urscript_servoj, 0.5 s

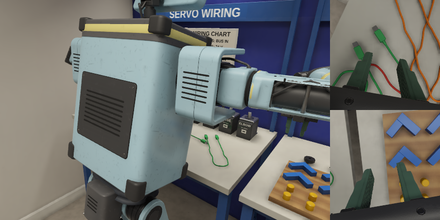R joints 100 86 -91 125 79 -71 32, 394 -405 222, 30 5 -95, 14 -99 -1, 36. L joints 99 80 -113 112 57 -89 140, 330 545 111, -9 50 -86, 98 18 0, 39. Torso joints 497. Base. Camera -494 -508 566, 73 60 -34, 64 -77 2
servoj([1.7370, 1.5091, -1.5848, 2.1786, 1.3715, -1.2476, 0.5642]) # right
rq_move(171) # right
servoj([1.7269, 1.3964, -1.9788, 1.9590, 1.0034, -1.5474, 2.4444]) # left
rq_move(165) # left
set_torso([0.497])
set_base([0.000, 0.000, 0.0000])

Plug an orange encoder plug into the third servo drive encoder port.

servoj([1.7368, 1.5081, -1.5849, 2.1778, 1.3712, -1.2483, 0.5645]) # right
servoj([1.6545, 1.4637, -1.9146, 1.5293, 1.1569, -1.4441, 2.3401]) # left
